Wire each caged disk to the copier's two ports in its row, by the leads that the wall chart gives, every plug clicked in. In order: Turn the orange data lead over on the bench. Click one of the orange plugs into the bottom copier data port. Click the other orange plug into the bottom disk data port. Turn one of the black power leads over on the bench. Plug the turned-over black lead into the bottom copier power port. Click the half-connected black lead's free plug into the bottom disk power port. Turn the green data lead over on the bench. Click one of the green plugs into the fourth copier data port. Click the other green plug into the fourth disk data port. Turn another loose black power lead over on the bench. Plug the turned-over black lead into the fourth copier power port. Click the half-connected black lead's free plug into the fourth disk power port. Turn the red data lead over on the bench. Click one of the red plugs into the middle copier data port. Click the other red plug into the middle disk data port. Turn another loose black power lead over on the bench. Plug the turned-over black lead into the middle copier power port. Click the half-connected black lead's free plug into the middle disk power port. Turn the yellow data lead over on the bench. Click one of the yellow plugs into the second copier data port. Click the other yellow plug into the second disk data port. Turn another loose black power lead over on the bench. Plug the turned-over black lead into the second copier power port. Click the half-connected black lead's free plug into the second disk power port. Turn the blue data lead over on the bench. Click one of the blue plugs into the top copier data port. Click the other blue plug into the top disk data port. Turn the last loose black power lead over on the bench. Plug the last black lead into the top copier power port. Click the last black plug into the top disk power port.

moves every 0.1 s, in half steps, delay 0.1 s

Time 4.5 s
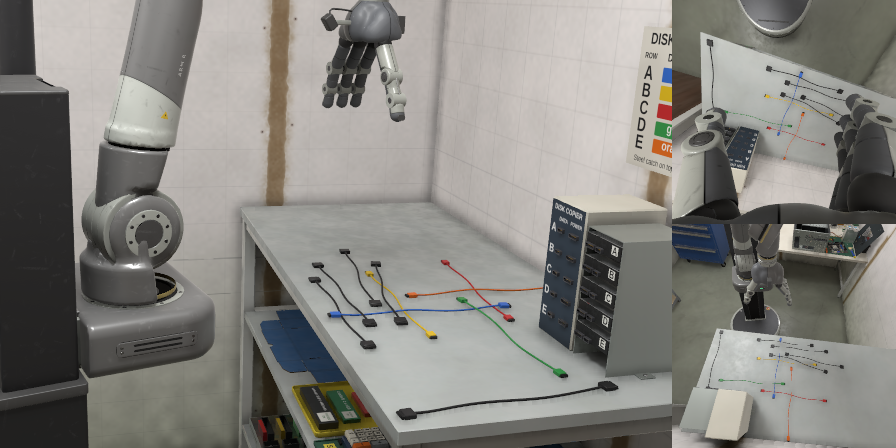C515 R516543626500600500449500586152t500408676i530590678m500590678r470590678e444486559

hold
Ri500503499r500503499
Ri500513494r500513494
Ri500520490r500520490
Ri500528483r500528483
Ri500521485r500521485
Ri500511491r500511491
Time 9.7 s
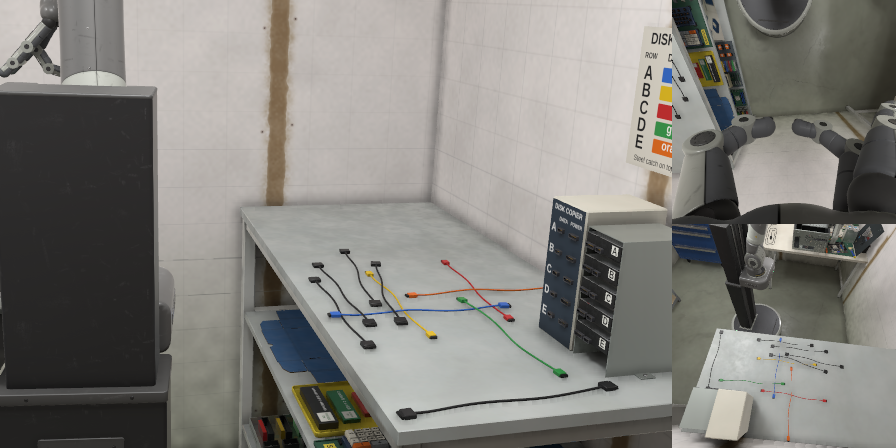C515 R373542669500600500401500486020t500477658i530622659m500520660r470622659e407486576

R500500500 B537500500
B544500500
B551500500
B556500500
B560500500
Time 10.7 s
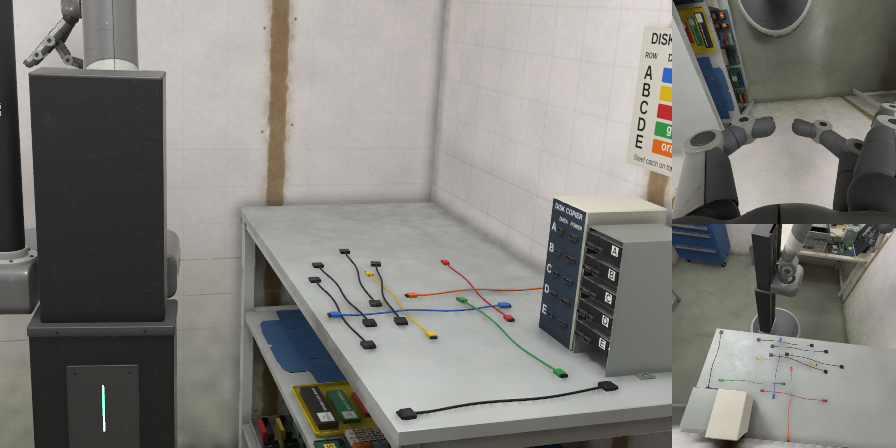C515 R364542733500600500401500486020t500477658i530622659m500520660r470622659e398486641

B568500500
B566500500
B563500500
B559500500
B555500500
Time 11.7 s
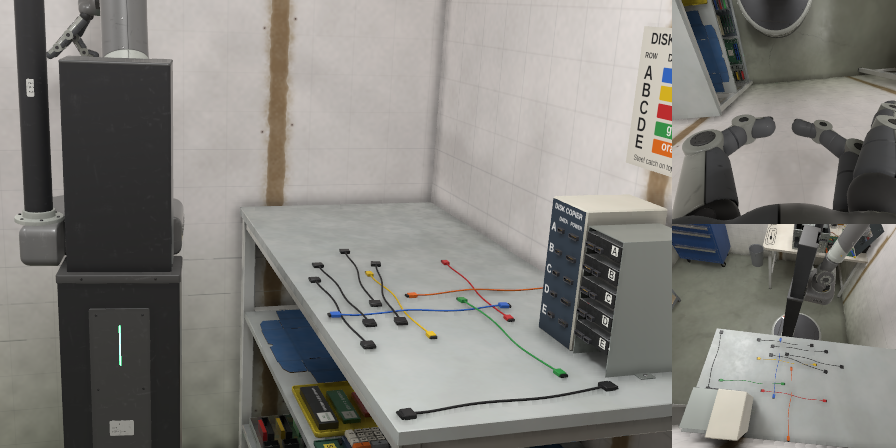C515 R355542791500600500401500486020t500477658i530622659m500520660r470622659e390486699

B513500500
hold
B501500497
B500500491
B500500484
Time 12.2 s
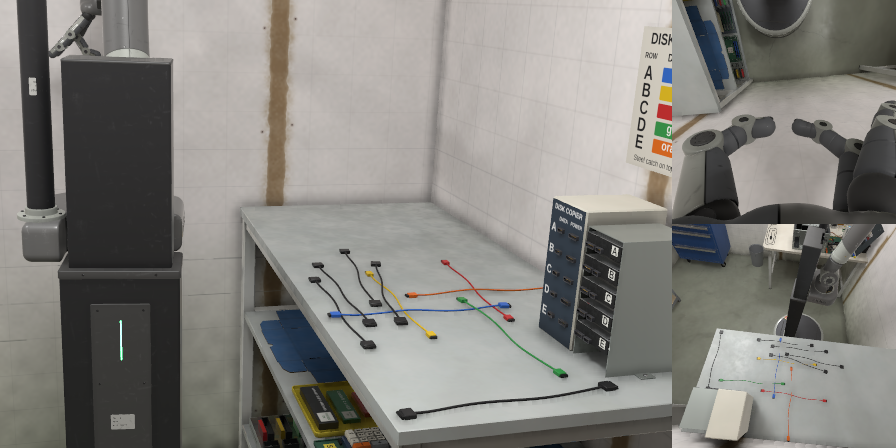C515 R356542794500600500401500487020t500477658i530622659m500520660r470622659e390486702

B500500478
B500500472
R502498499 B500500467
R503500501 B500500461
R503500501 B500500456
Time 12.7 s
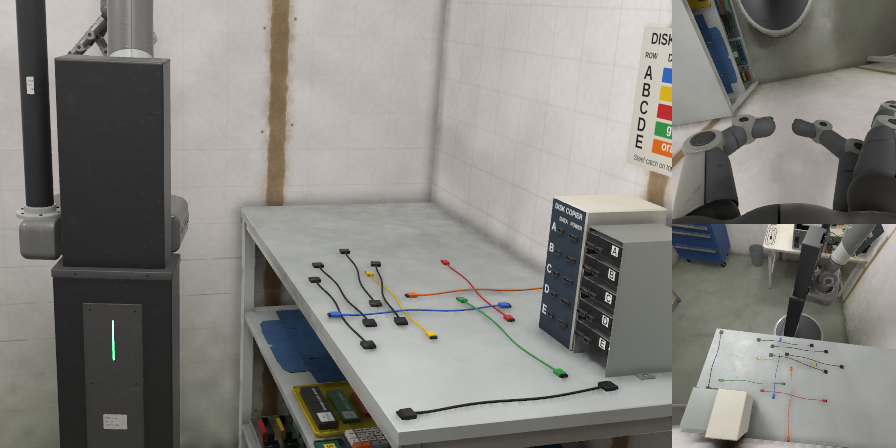C515 R369542798500600500400500497020t500477658i530622659m500520660r470622659e393486703

B500500450
B500500445
B500500441
B500500437
B500500433
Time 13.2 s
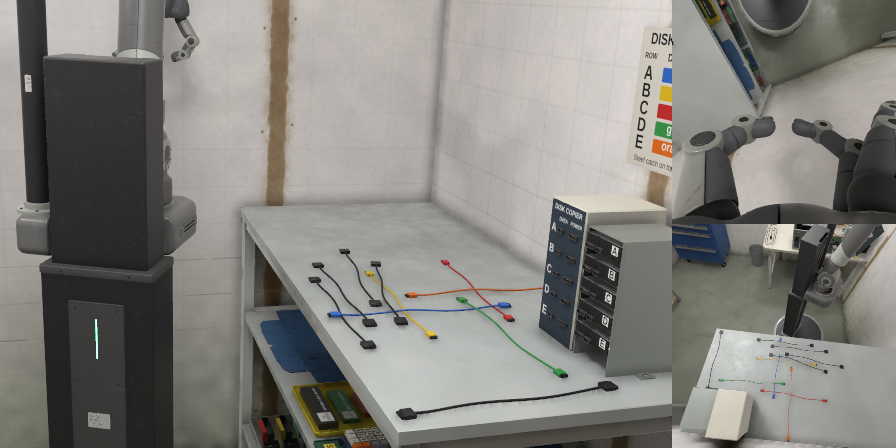C515 R400542801500600500402500520020t500477658i530622659m500520660r470622659e402486703

R502500499 B500500430
B500500426
B500500423
B500500421
B500500420
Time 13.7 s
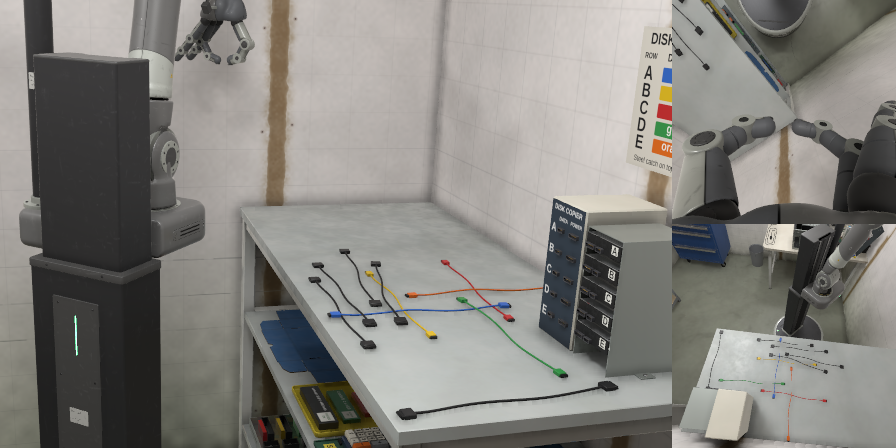C515 R438542795500600500412500547020t500477658i530622659m500520660r470622659e412486700

B500500418
B500500417
B500500416
B500500416
B500500417
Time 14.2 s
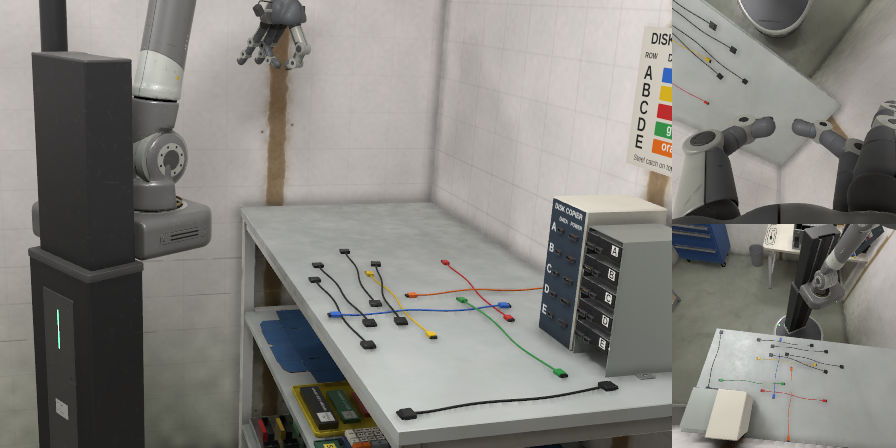C515 R476542775500600500432500573020t500477658i530622659m500520660r470622659e421486694

B500500418
B500500419
B500500422
B500500424
B500500426
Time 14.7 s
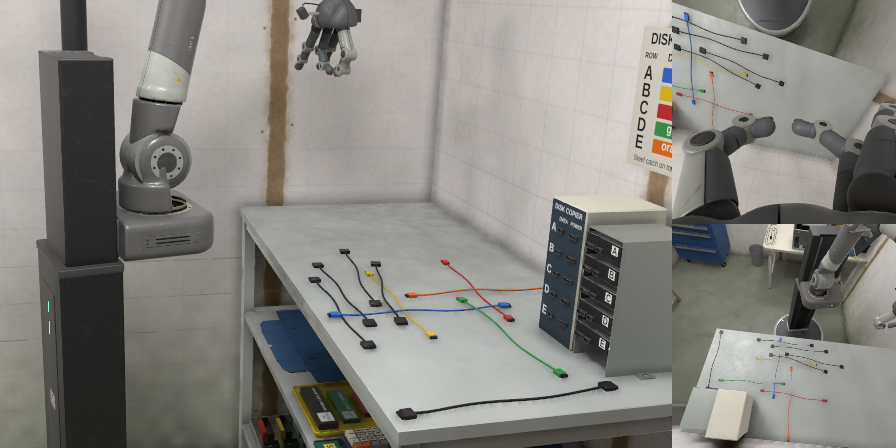C515 R503542749500600500454500589020t500477658i530622659m500520660r470622659e427486688

B500500430
B500500433
B500500437
B500499442
B500499446
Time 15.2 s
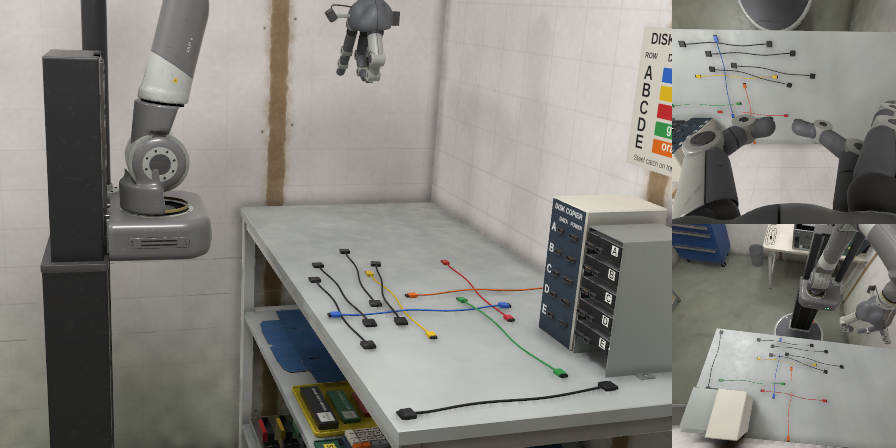C515 R521542717500600500481500598020t500477658i530622659m500520660r470622659e431486678

B500499451
B500499457
B500499463
R499500503 B500499468
B500499473
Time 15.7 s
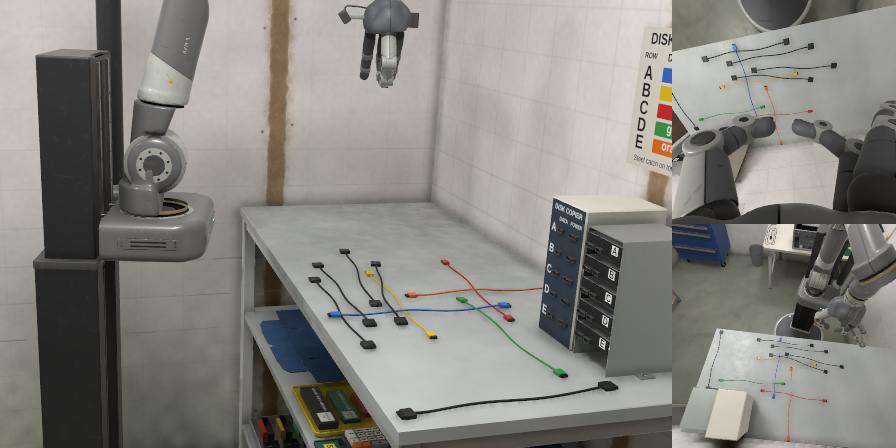C515 R527542698500600500496500600020t500477658i530622659m500520660r470622659e432486673

B500499479
B500499486
R501500502 B500499492
hold
hold
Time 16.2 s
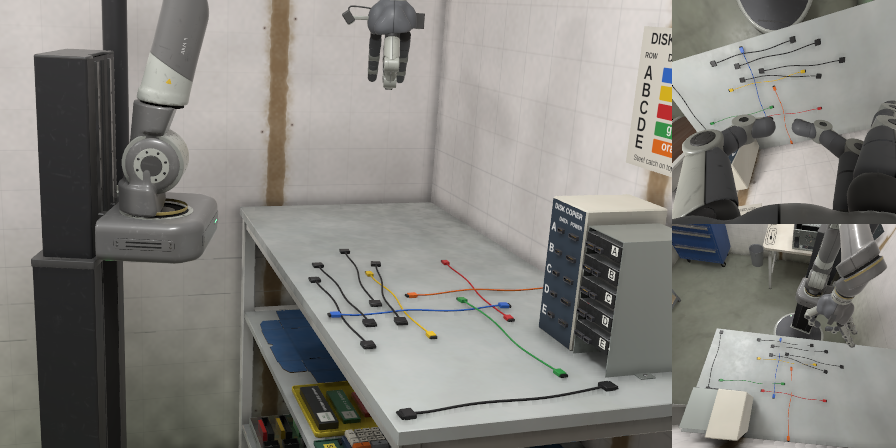C515 R529542690500600500502500600020t500477658i530622659m500520660r470622659e433486670

hold
R500496500 B500500500
R500486500e500486500
R500470500e500468500
R499456498e500458500
R499452498e500458500
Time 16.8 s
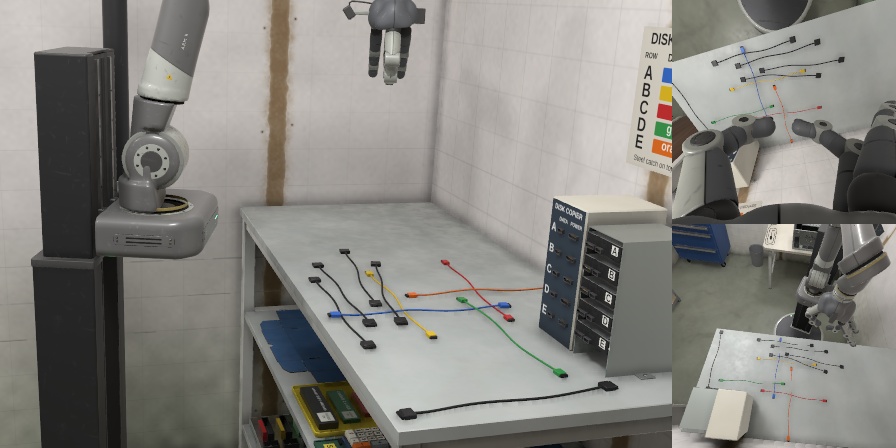C515 R529538690500600500502500600020t500477658i530622659m500520660r470622659e433483670

R500456500e500460500
R500468500e500460500
R500484500e500474500
hold
hold
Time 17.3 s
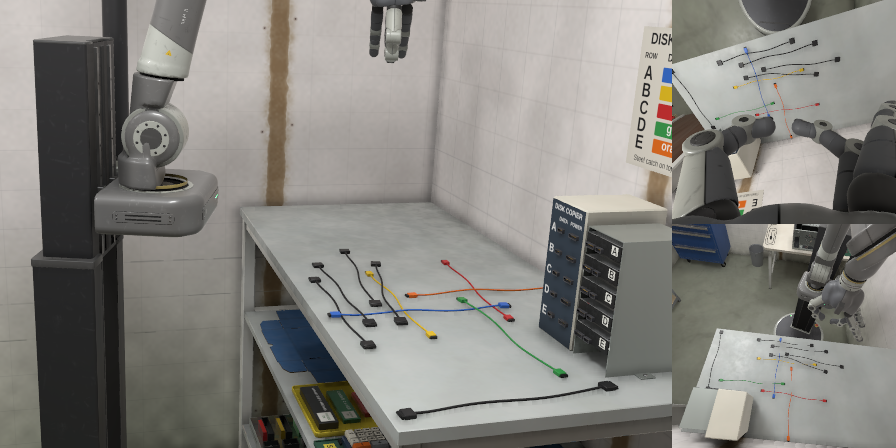C515 R529529690500600500502500600020t500477658i530622659m500520660r470622659e433473670

hold
hold
R502514499t500502500m500499500
R505532496500504500500t500502499i500502498m500497499r500502498
R509550494499512498500t500501500m500500501
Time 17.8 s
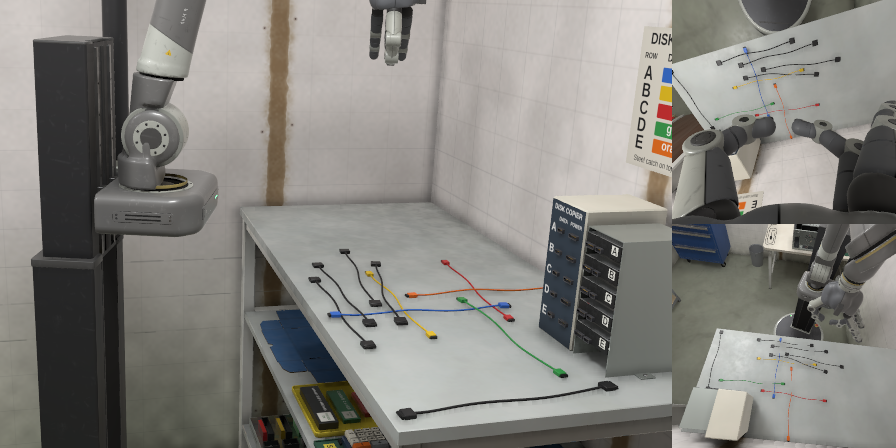C515 R529532690500600500503500600018t500478658i530622659m500519660r470622659e433473670

R510564494501522497500t500503499i500501499m500496499r500501499
R509566494500538496500t500500501i500504496m500501501r500504496
R508560493499554492500
R505550496498564490500
R505544496498570490500
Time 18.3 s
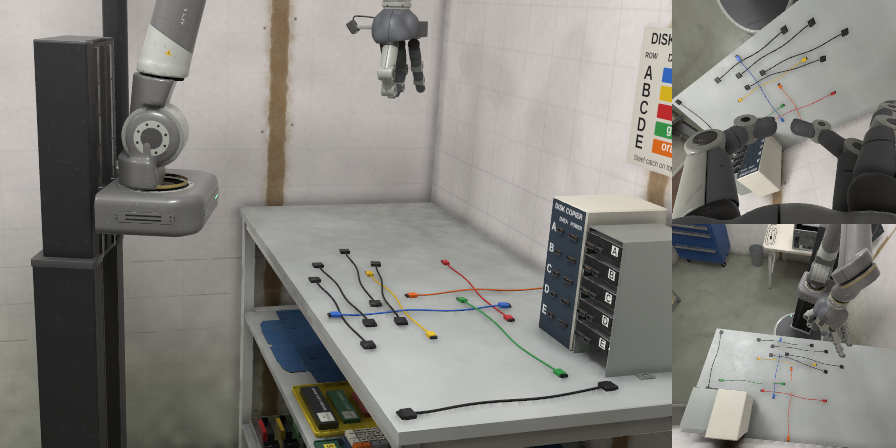C515 R532549688504600498543500590017t500479658i530622660m500519660r470622660e432473670

R506542498496570491500r500503497
R506542498495570493500
R506542498495572493500
R506542498493572492500
R507542497493570494500r500503497
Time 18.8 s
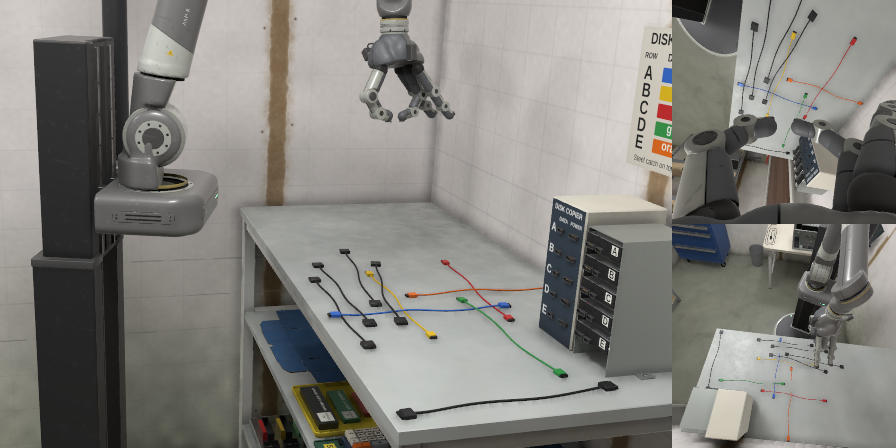C515 R533561687507599488591499541017t500479658i530622660m500519660r470621661e435474672

R507542497492570497500
R507544497492572497500
R508544499490572497500r500503497
R507542497491572499500
R509542496492570501500r500503497
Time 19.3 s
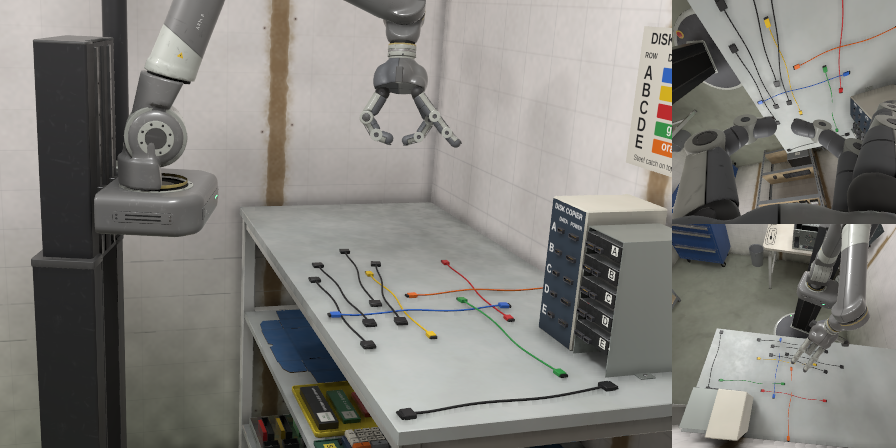C515 R535572687498598479598497480017t500479658i530622660m500519660r470619662e444476675

R509542496492570501500r500503497
R509540496493570503500r500506494
R507538497493570505500
R509540494493572505500
R509540494493572505500
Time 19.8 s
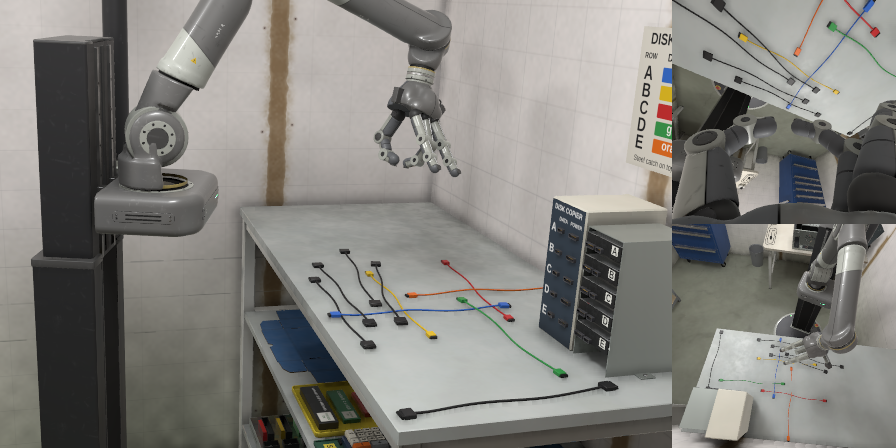C515 R537584685478596480557496418017t500479658i530622660m500519660r470618662e461485680

R509538494496570506500
R509538494497570508500
R508540493497570508500
R507540491499570507500
R505538491501570508500
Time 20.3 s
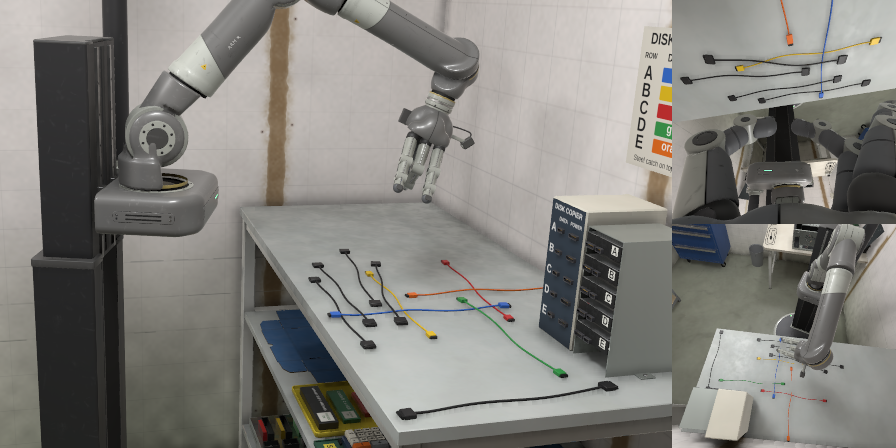C515 R539595684463593497492493401017t500479658i530622660m500519660r470619662e474493680

R505538491503572507500
R507540491503572507500
R506538493503570507500
R503538492505570507500
R503536492506570504500
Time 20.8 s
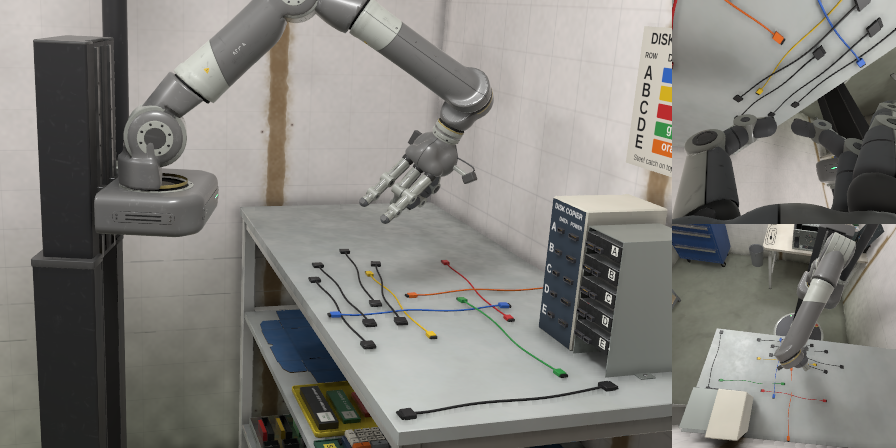C515 R541606683463589526430492429017t500479658i530622660m500519660r470619662e480498676

R503536492506572504500
R501534493506572504500
R501534493507572501500
R500534494509572501500
R500534494509572501500
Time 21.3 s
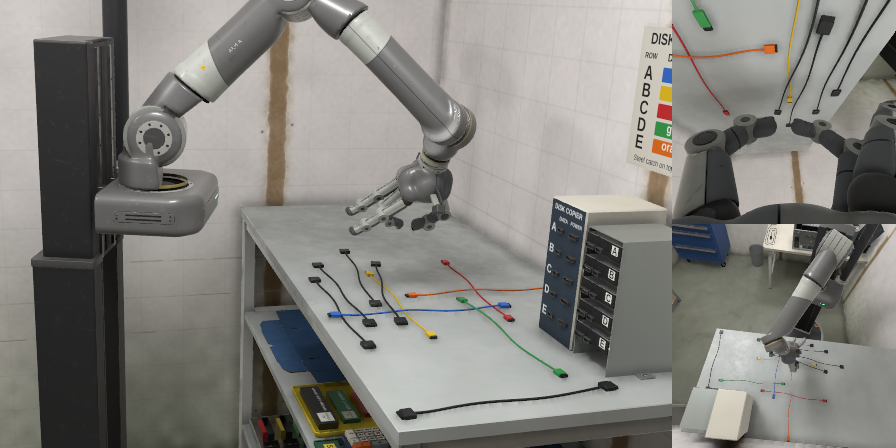C515 R542616682487585550401491490017t500479658i530622660m500519660r470619662e478496673

R500534494508570499500
R499532496507570497500
R497530499507572497500
R497530499507570495500e474480500
R499528498507564495500e478482494
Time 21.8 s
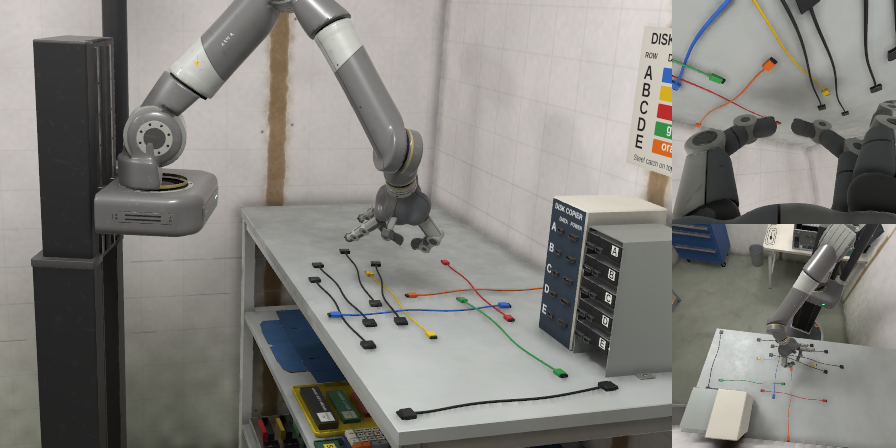C515 R543624681521581554413490549017t500479658i530622660m500519660r470619662e474493673

R497526499505558496500e483486500
R498526501502554495500
R499530503502550495500
R498534501502546495500e509514550
R502538499500538496500e520524559
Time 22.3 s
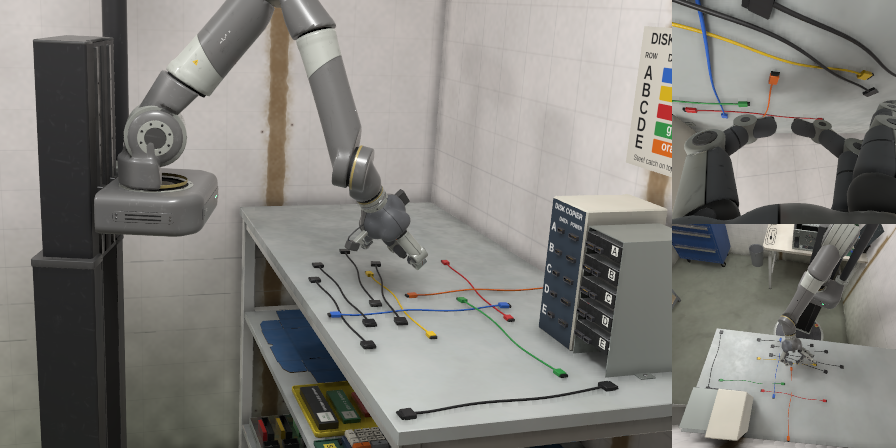C515 R544633680552577537454488588017t500479658i530622660m500519660r470619662e472492678

R504540500500528496500e526528548
R504534499501516497500
R504526499499506498500
R503514501
hold
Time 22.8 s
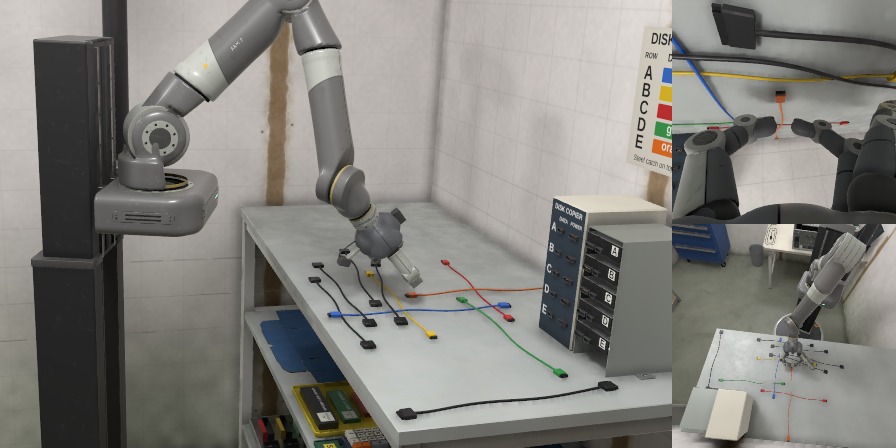C515 R546641679558576530468488594017t500479658i530622660m500519660r470619662e477497685

hold
hold
hold
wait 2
R500510500
R502522499
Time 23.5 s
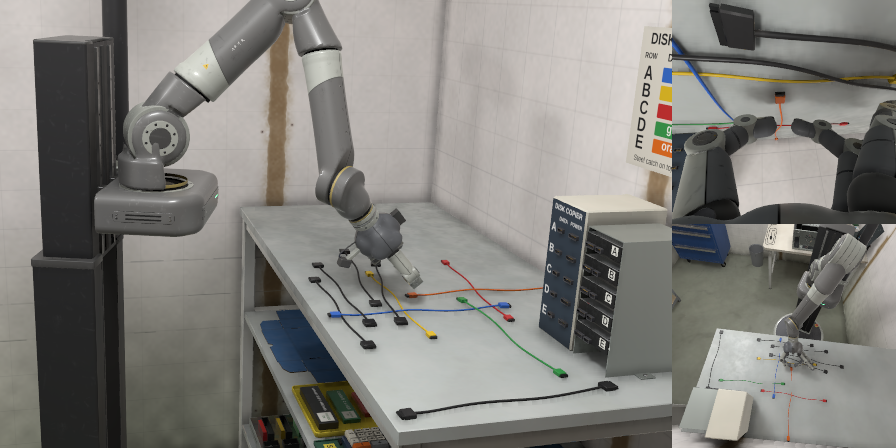C515 R546642679558576530467489594017t500479658i530622660m500519660r470619662e478499686

R504532500
R504534500500502500500
R502528499
R498518501
R500508500
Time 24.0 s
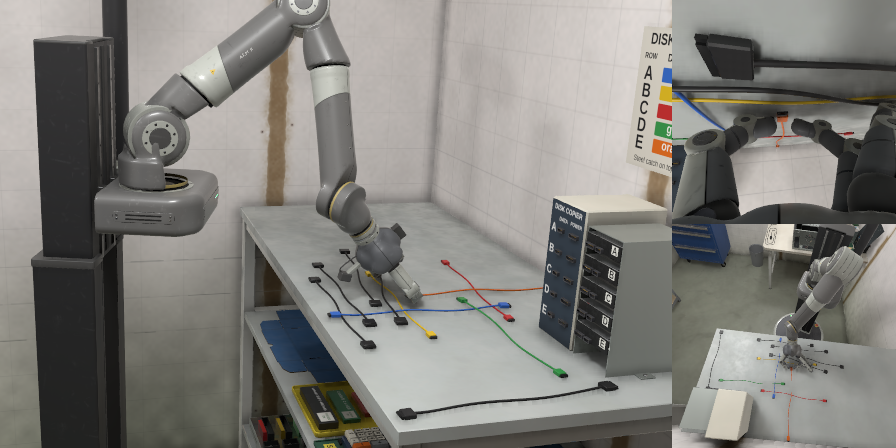C515 R546650679558576529468489594017t500479658i530622660m500519660r470619662e484505687

hold
Ri500505495
Ri500506494
Rt500504500i500504496m500496500
Rt500505500i500503497m500495500
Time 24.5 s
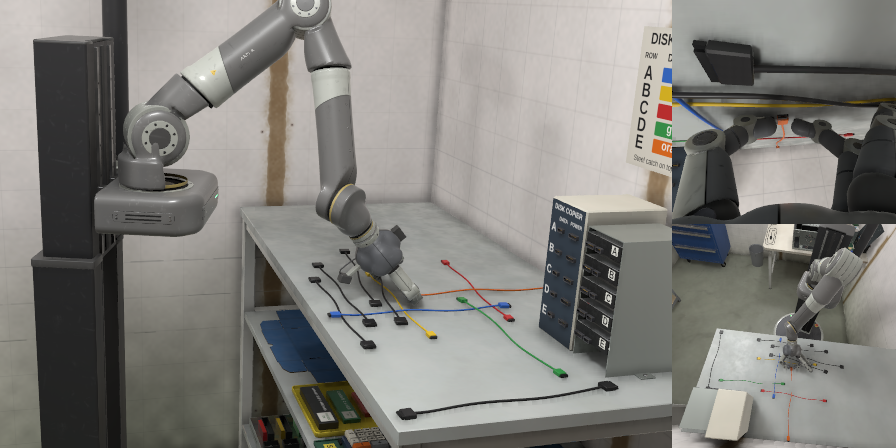C515 R546650679558576529468488594016t500479658i530622659m500519660r470619662e485505687

Ri500502498m500495500
Rt500504500m500495500
Rt500504500m500495500
Rt500500499m500498499
Rt500502498i500501499m500494497r500504496
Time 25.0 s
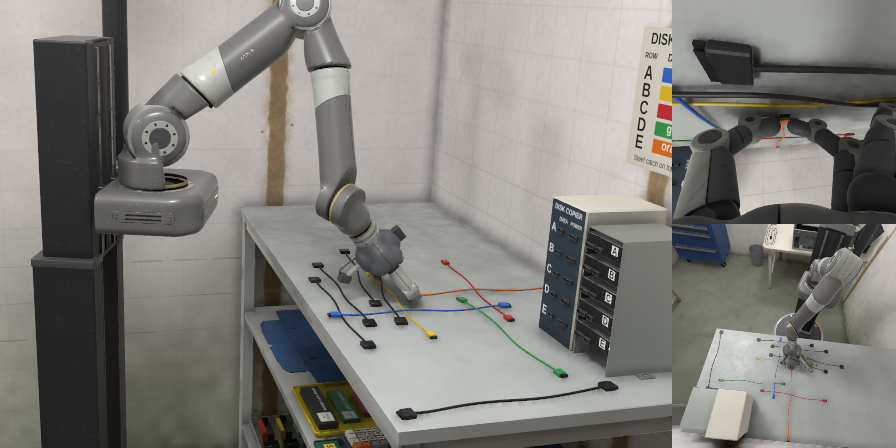C515 R546650679558576529468488594007t500484659i530622660m500514662r470619662e484505687

Rt500504497i500496503m500492495r500499501
Ri500492506r500495504
Ri500491507r500494505
Ri500492506r500494505
Ri500492506r500495504
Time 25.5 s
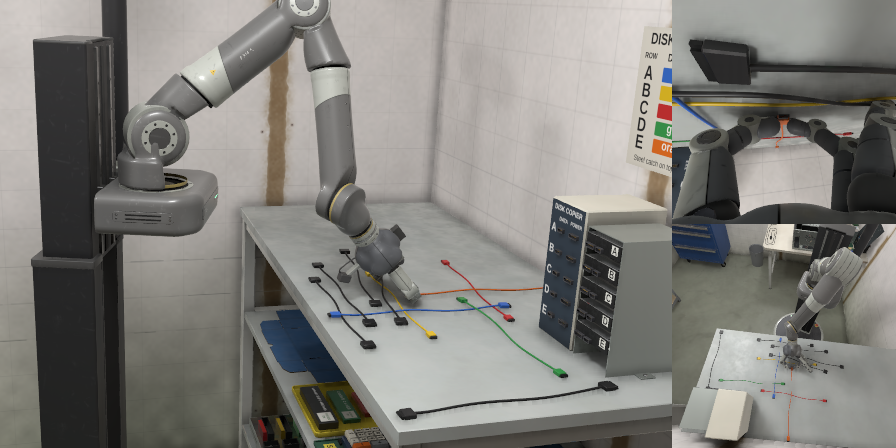C515 R546650680558576530468487594007t500483658i530616664m500514661r470612667e484505687

hold
hold
Ri500493505r500498501
R501502497
R501494497496498500500
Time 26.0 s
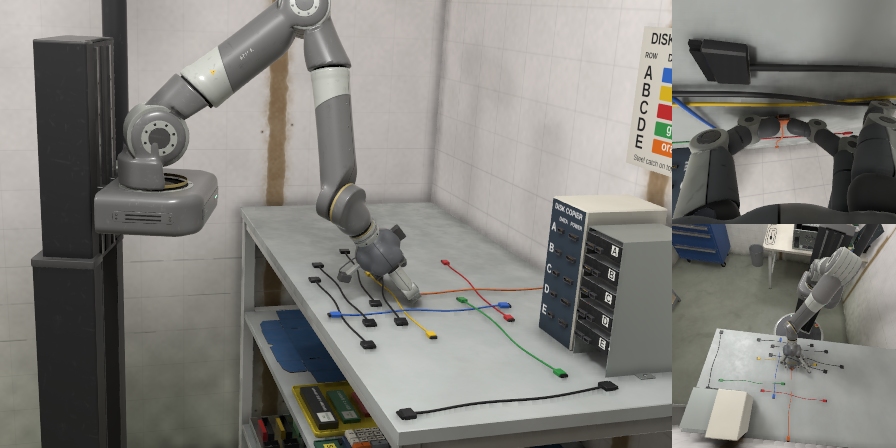C515 R546650680557576531468487594007t500483658i530614666m500514661r470605672e484505686

R503480497494494502500
R501456497491490506500
R496436500491484510500
R492430501492482512500
R493434499493482514500
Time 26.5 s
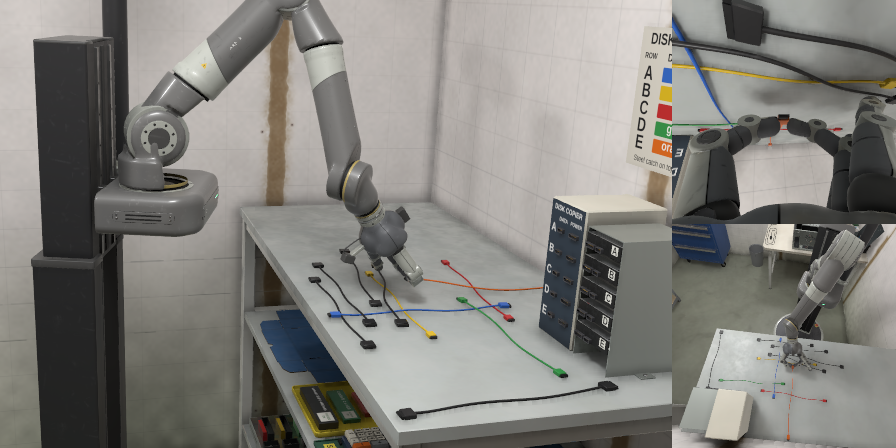C515 R545639680550581532460489591007t500483658i530605672m500514661r470603674e477496683

R493438499491480515500
R493436499490480513500e451468507
R491434499491480515500e454476530
R488434503489478515500e459482538
R488426503487476516500e459484542
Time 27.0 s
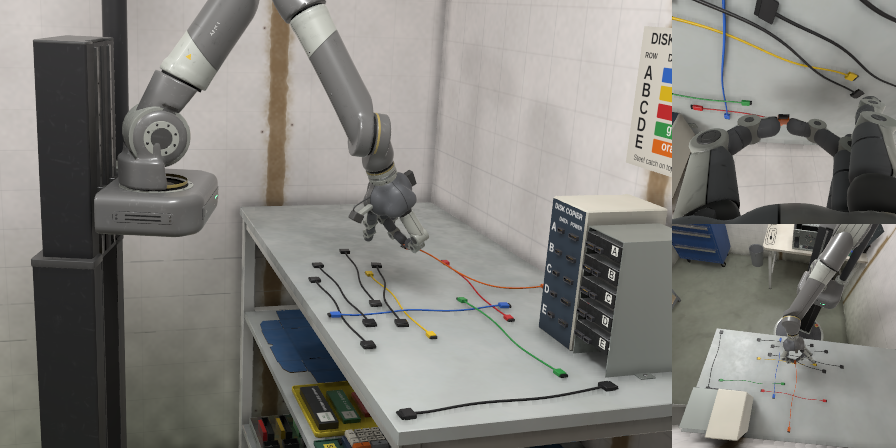C515 R542620680532589532443491581007t500483658i530605672m500514661r470603674e459484683

R488416503485474517500e458488545
R486410502483472518500e461492548
R484404502480470519500e465498551
R482398503478468520500e467502552
R482396503477468518500e472506554
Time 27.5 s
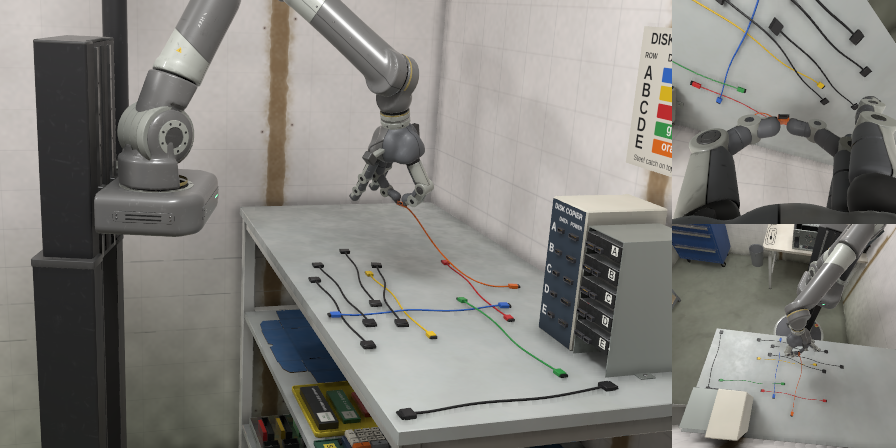C515 R537594680510597521424494564007t500483658i530605672m500514661r470603674e448482696

R484398504476468516500e479512556
R490402506476466514500e490520560
R504410511476466514500e506528558
R533424519475468512500
R563438522474468510500
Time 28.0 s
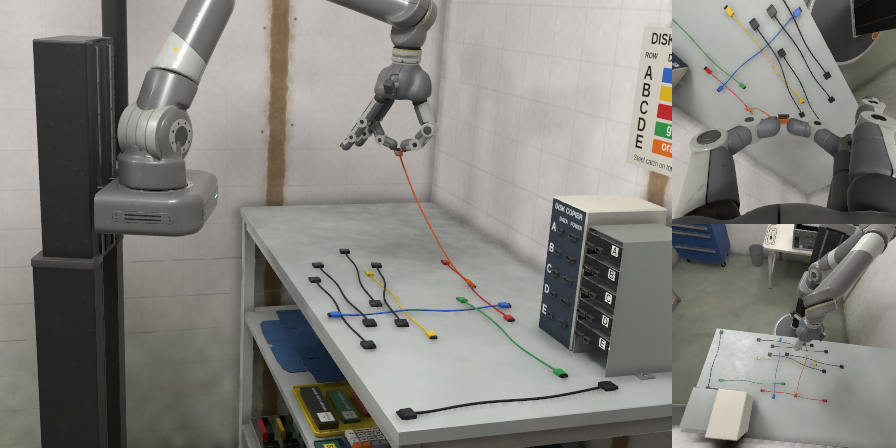C515 R536570681497600502409497541007t500483658i530605672m500514661r470603674e444485707

R580450526473468509500
R585458528473468507500
R584466526474468504500
R576468523475466502500
R561464518474466500500
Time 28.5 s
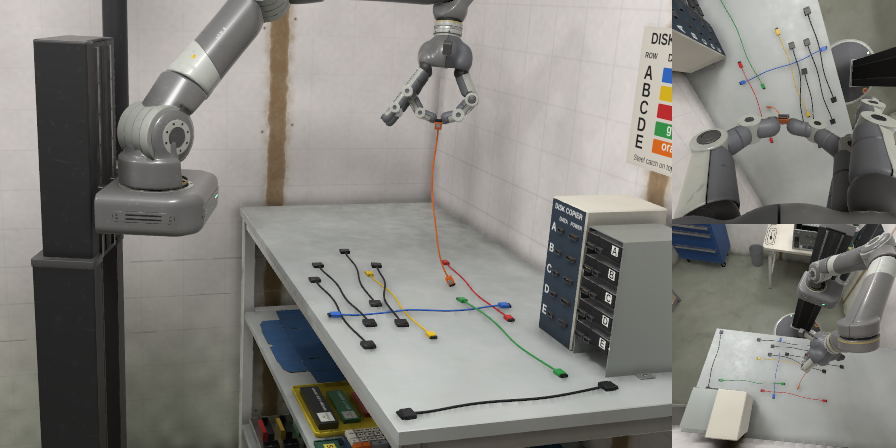C515 R559556688495596472400498509007t500483658i530605672m500514661r470603674e465500714

R548456517475468497500
R533448513477472496500
R523442508481478495500
R518440508488486496500
R517446506493492499500
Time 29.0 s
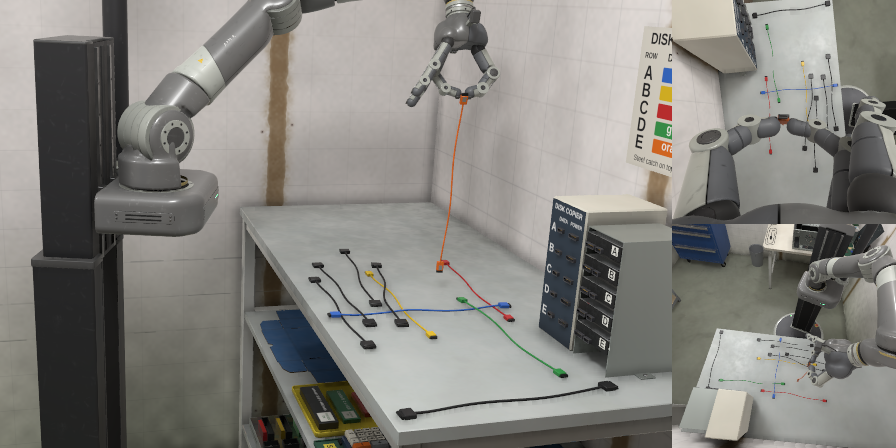C515 R569541691506589455401500486007t500483658i530605672m500514661r470603674e469504715

R516464502497496499500
R509478501
R502488499
hold
hold
